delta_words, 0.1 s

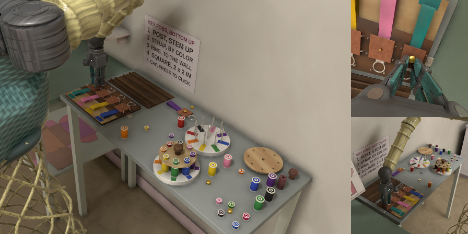R -300 866 1495, -1 100 -2, -69 0 73, 16. Base. Camera 905, 4 57 82, 100 -7 0

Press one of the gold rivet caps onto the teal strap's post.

R right 1 down 2 near 1 tipright 1 close 5 B500500500
